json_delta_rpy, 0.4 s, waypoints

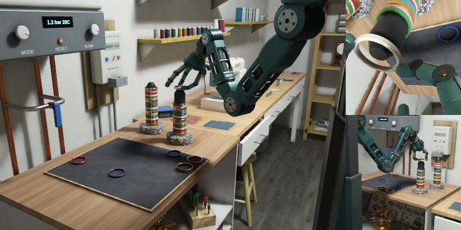R 461 -278 249, 41 9 -91, -33 94 -5, 87, tips 0 -71 152, 0 0 145, -73 42 153. Base. Camera 224 960 523, 21 -93 -30, -98 -22 0

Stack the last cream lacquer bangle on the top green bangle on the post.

{"arm": {"position": {"x": 4.4, "y": 1.4, "z": -30.5}, "rotation": {"roll": -1.1, "pitch": -0.3, "yaw": 0.0}, "grip": 0.49, "thumb": {"thumb_x": 0.0, "thumb_y": 15.7, "thumb_z": 1.8}, "index": {"index_x": -7.2, "index_y": -4.5, "index_z": -5.8}, "middle": {"middle_x": 0.1, "middle_y": 0.0, "middle_z": 0.0}}, "base": {"forward": -0.1, "left": 0.0, "turn_left": 0.0}}
